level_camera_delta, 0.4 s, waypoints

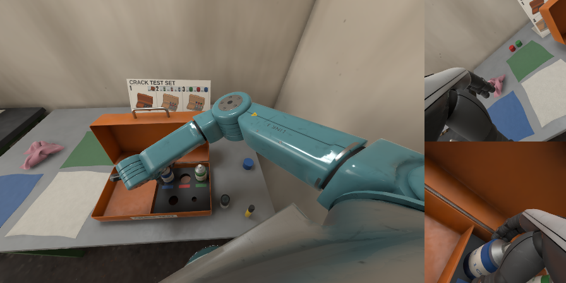R -184 509 280, 2 100 -1, 16 1 99, 65, tips 16 7 125, 21 87 125, 4 87 125. L -687 214 4, 0 100 0, 19 0 -98, 96, tips 15 12 123, 21 -106 124, 4 -106 125. Base. Head -26 49. Camera 1407, 0 75 66, 100 0 0

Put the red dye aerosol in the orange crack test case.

R500488500500500500502t499500500i500501500m500501500 L500500500 B500500500
